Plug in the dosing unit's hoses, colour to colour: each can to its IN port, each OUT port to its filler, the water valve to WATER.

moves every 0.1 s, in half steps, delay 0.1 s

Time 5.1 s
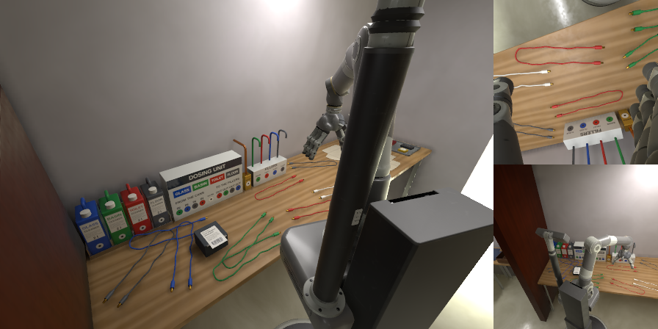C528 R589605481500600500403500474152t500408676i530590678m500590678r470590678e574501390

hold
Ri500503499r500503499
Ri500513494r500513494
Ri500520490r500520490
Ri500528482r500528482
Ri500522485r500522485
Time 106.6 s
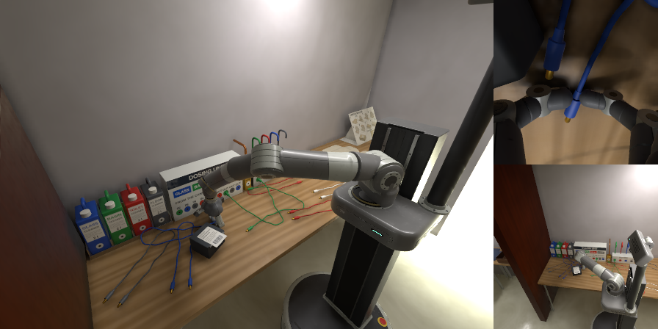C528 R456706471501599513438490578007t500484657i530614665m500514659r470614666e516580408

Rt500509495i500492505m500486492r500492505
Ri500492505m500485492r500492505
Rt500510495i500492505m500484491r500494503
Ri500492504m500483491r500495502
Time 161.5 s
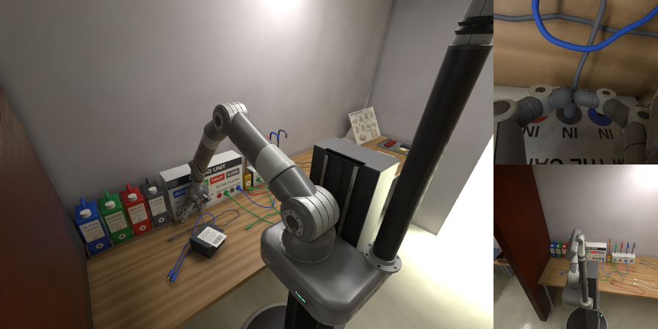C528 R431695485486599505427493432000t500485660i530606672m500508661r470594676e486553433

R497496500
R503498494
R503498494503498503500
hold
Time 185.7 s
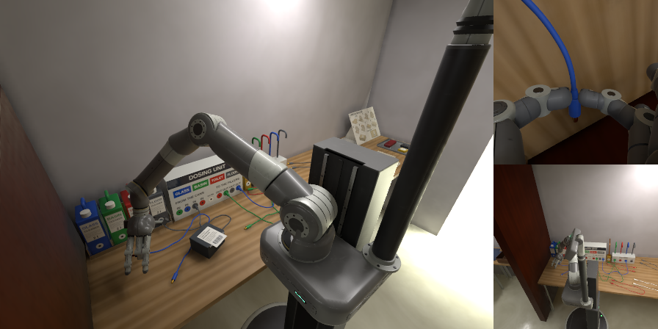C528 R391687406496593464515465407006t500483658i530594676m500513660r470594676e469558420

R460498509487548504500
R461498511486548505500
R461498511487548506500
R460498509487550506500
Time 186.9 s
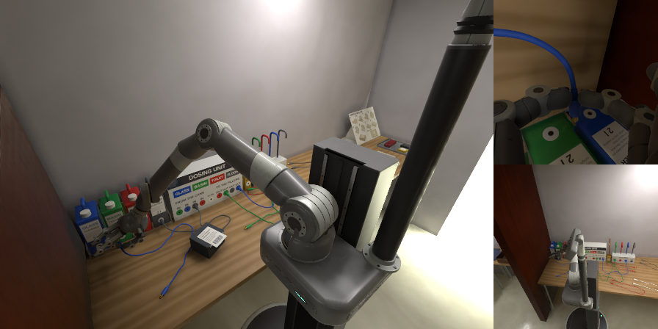C528 R363687415448580469439441448006t500483658i530594676m500513660r470594676e472567427

R486510521t500515490m500476484
Rt500512493i500497501m500481489r500497501
Rt500508495i500495502m500486492r500495502
Rt500507496i500497501m500488494r500497501
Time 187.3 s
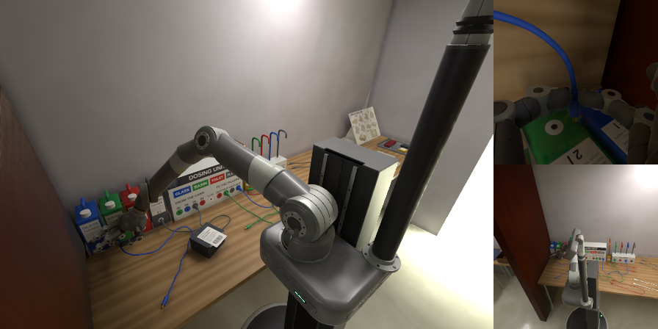C528 R358690421446579471438440450006t500483658i530594677m500513660r470594676e470572428

R500500500i500501500m500488493r500501500
Ri500498499r500498500
Ri500493502r500493502
Ri500482506r500483506
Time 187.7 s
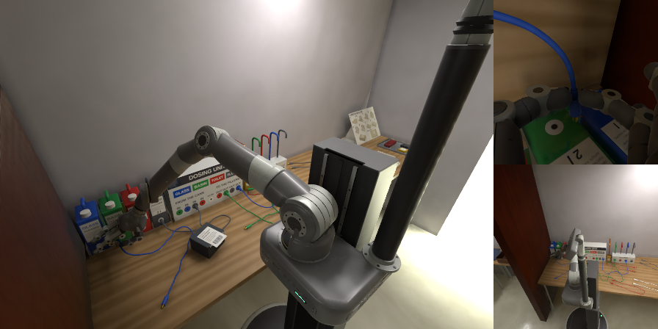C528 R358690421446579471438440450007t500483658i530592677m500513660r470592677e470572428

Ri500482505r500482505
Ri500482504r500482504
Ri500482503r500482503
Ri500482502r500482502
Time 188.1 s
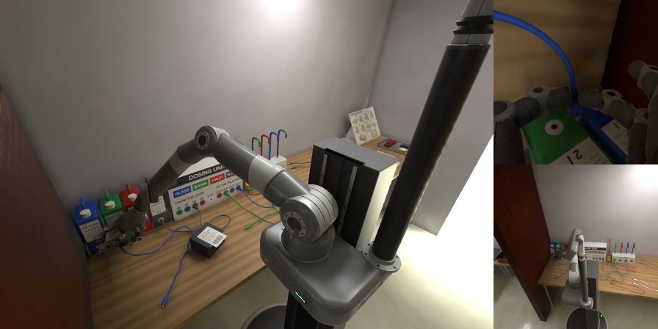C528 R358690421446579471438440450007t500483658i530574682m500513660r470575682e470572428

Ri500482502r500482502
Rt500506494i500485500r500484501
hold
hold
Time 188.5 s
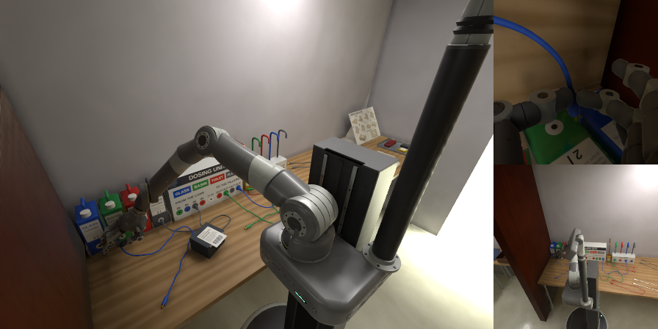C528 R358690421446579471438440450002t500485658i530554685m500511659r470554685e470572428

Ri500493499r500495499
Ri500493498r500496498
Ri500493498r500496498
R496502493i500494498r500495498
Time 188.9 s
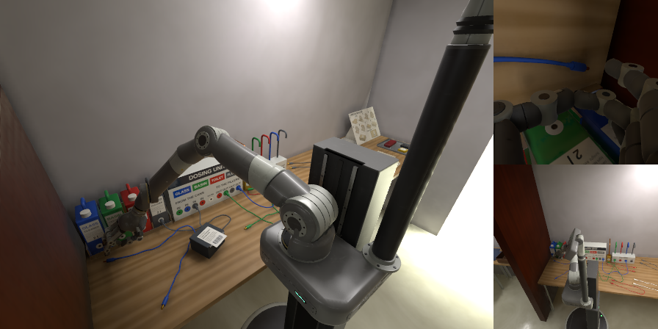C528 R358690421446579471438440450000t500487655i530545684m500506656r470545685e470572428

R484508479i500494498r500494498
R475514466i500494498r500494498
R471516459i500495498r500495498
R470514457i500495497r500495498
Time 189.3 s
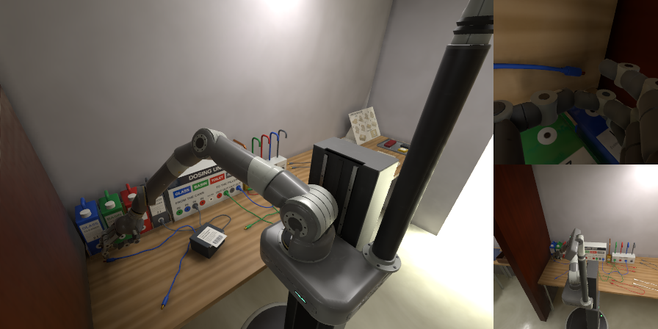C528 R356691418446579471438439450000t500487655i530537681m500506656r470539682e467574425

R468514456r500495498
R467516463r500495497
R466514477r500497498
R471510494
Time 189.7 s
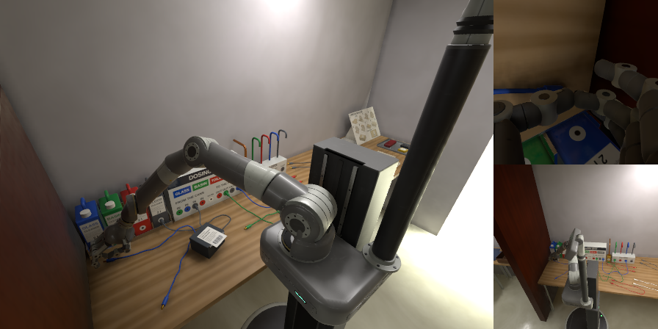C528 R349695409446579471438440450000t500487655i530531678m500506656r470533680e461578419

R475502511
R484500518
R494500511
hold
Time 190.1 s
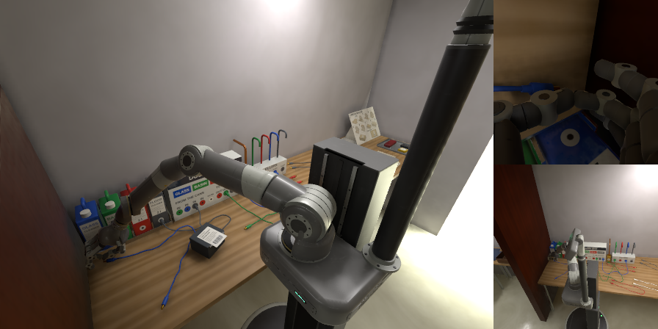C528 R342697409446579471438440450000t500487655i530531678m500506656r470531678e458583416

hold
hold
R517490498501494499500
R533482497501486499500
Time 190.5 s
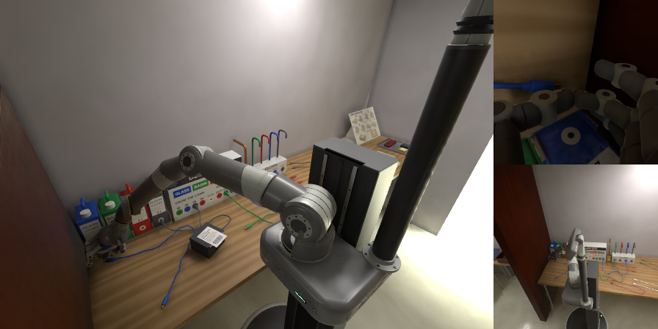C528 R343697409447579471439440449000t500487655i530531678m500506656r470531678e458584416

R540478499503476494500
R540480502509470489500
R532480503518468484500
R528482504522466480500
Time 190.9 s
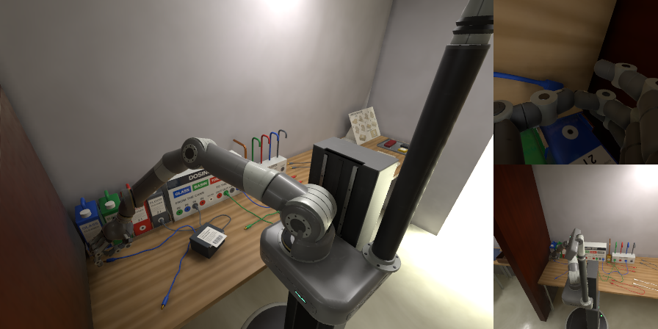C528 R350693409455582466445444438000t500487655i530531678m500506656r470531678e461577418

R525480504525464480500
R527484506525464480500
R525482507525464483500
R524484505526466487500
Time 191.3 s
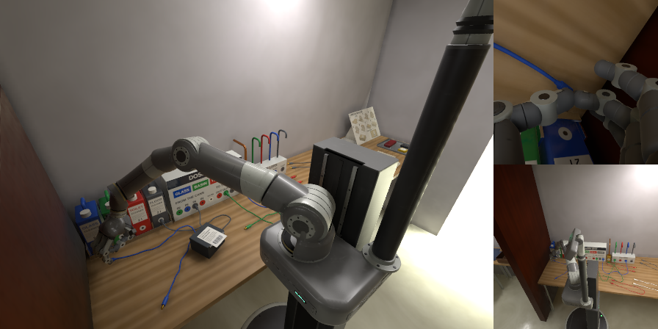C528 R358689411477594474461467414000t500487655i530531678m500506656r470531678e456573409

R520486504523472490500
R514490501517480492500
R508496500509490495500
hold
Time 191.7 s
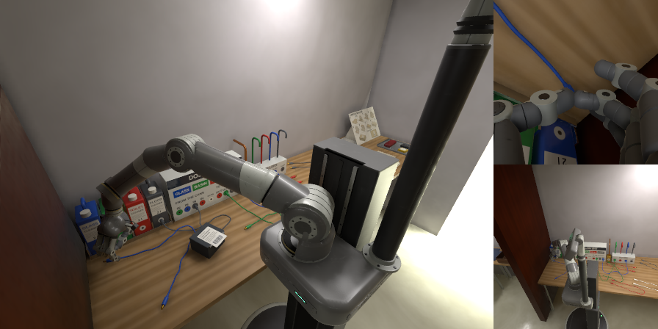C528 R362686412487598485476482405000t500487655i530531678m500506656r470531678e454569402

hold
hold
hold
R500508506504480499500t500488506i500538504m500515503r500538504
R498516513510460499500t500481505i500594479m500520504r500594479
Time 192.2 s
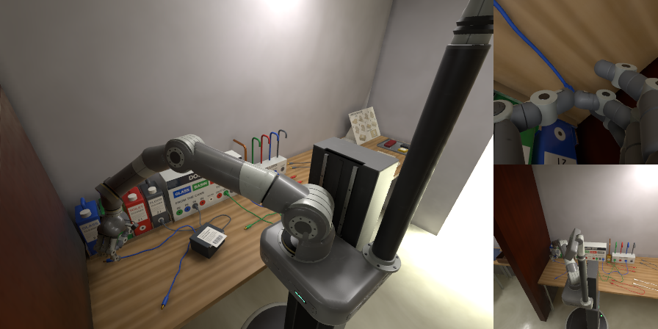C528 R362686412488598485477483404000t500487655i530531678m500506656r470531678e454569402

R495522515510454499500t500481502m500518503
R495520515511452501500
R498520515510454502500
R499516514508462500500
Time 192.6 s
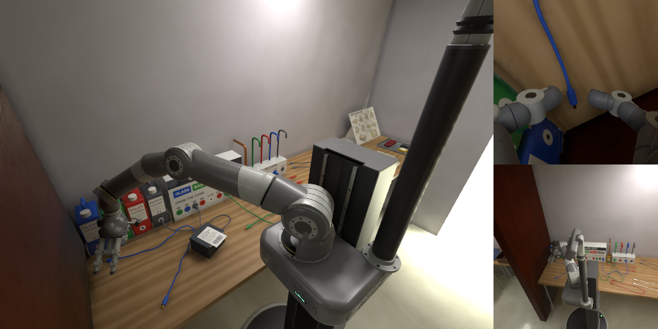C528 R362690415493599489510490401031t500470658i530620661m500525660r470620661e452577401

R500508508506478500500t500498500
Rt500502502
R500500500t500497504i500498501m500494498r500499500
Rt500504501i500500499m500500501r500500499
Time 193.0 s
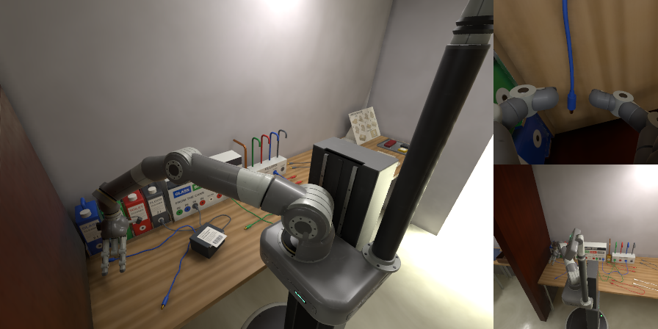C528 R362693417494599492528494404034t500469657i530624657m500526660r470624657e452580401

R500502500i500501499m500501501r500501499
R500518497m500503501
R502536493500500503500
R502544493
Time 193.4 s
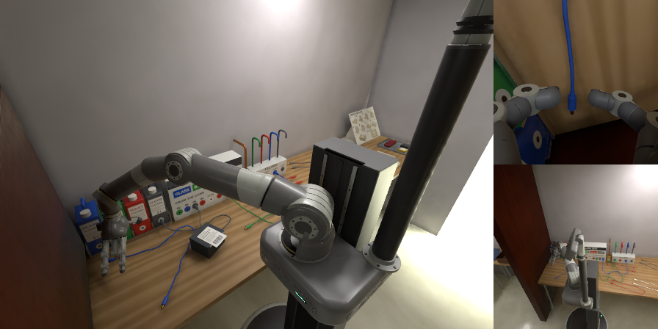C528 R362694417494600492528494404030t500471658i530625656m500525660r470625656e451581401

R502542496
R500536497
R500530497
R502516487500496500500
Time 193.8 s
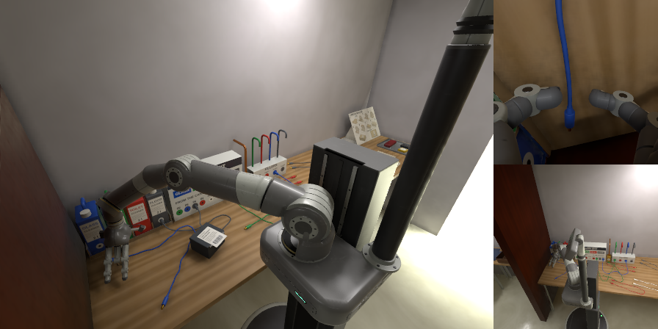C528 R362704416493599492528494404030t500472658i530625657m500526660r470625657e450587401

R504504475500490500500
R503500470501488501500
R501500475500490500500
R494498481500490500500
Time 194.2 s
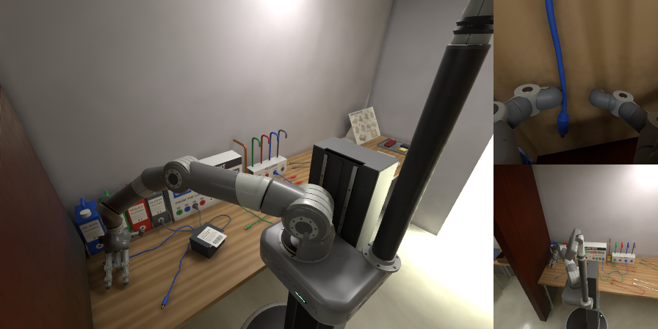C528 R362706412493599492534494406030t500472658i530625657m500526660r470625657e450586400

R492500485500490500500
R491500487500490500500
R491498490500492500500
R495500494
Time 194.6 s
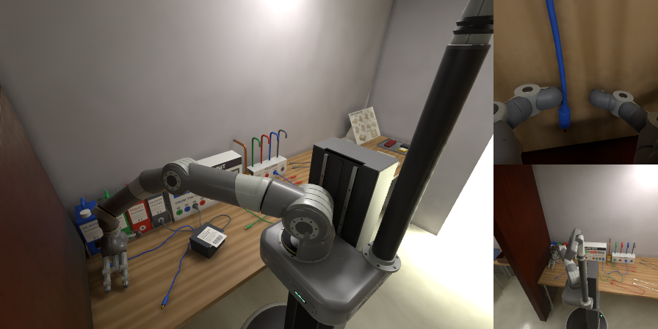C528 R361706408494599491541494409030t500472658i530625657m500526660r470625657e449588398

R499500499500498500500
R501500499
hold
hold
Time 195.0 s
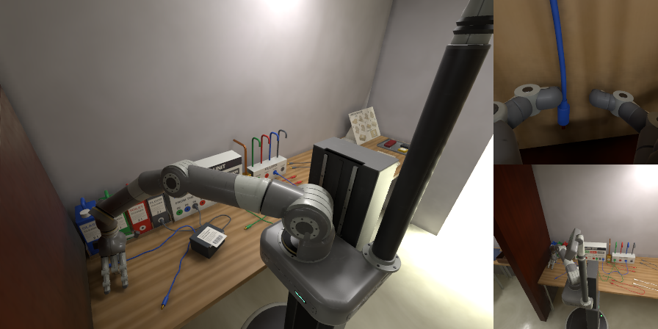C528 R360706407495599491543494410030t500472658i530625657m500526660r470625657e449589397

hold
R492500500500502500500t500503500m500497500
R484500501t500505500m500495500
R483500499500502500500
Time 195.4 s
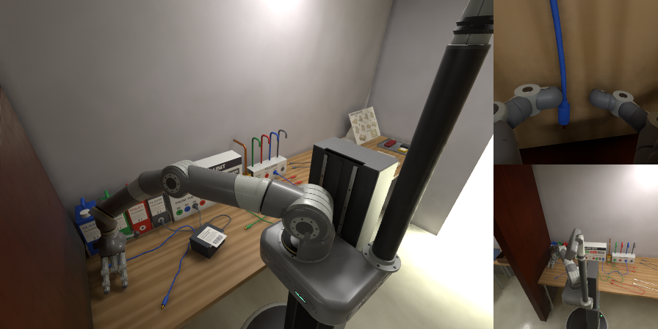C528 R359706407494599491543494410029t500473658i530625657m500525660r470625657e449590397

R486500499t500504500m500495500
R492500500500502500500t500503500m500495500
R497500500t500503500m500495500
Rt500503500m500495500
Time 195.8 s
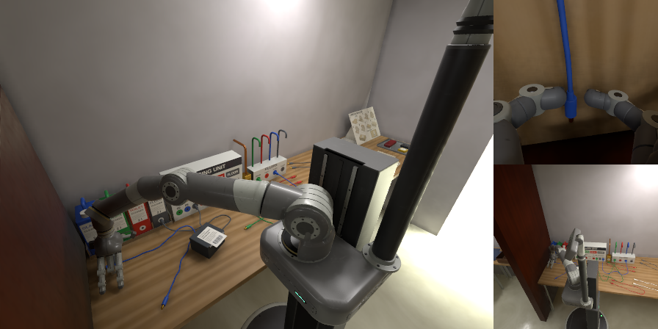C528 R356706407495599491541494409019t500477658i530625657m500519660r470625657e448595395

Rt500504500m500495500
Rt500504500m500495500
Rt500504499m500495500
Rt500505499m500495500
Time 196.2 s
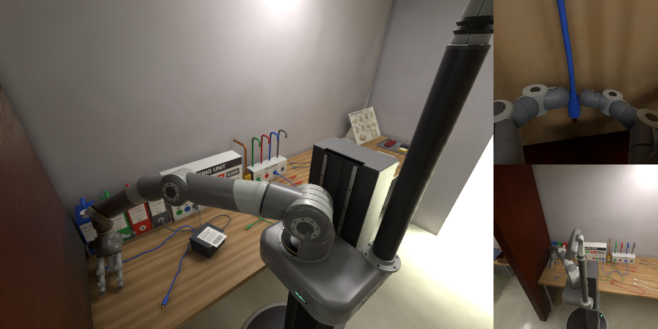C528 R356706407495599491541494409011t500480658i530625657m500514660r470625657e448595395

Rt500501498i500499501m500497498r500499501
Rt500504497i500494506m500493495r500495505
Rt500505497i500493506m500491494r500493506
Rt500506497i500493506m500490495r500492506
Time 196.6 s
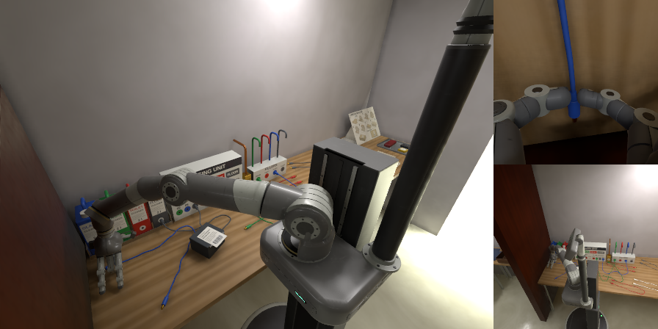C528 R356706407495599491541494409006t500482658i530624658m500511660r470624658e448595395

Ri500492506m500493497r500490508
Rt500505498i500492506m500492497r500493505
Rt500507497i500492506m500491495
Ri500492505m500490495r500498501
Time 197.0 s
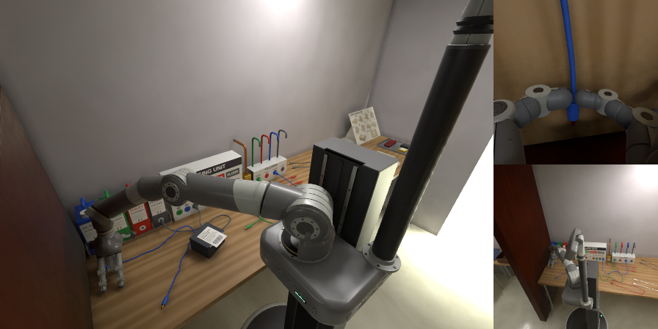C528 R356706407495599491541494409002t500483657i530614666m500509659r470611668e448595395

Rt500508496i500492505m500489494r500497502
Rt500508496m500488494r500496503
Rt500509496i500493504m500487493r500496502
Rt500509495i500495503m500486492r500500499
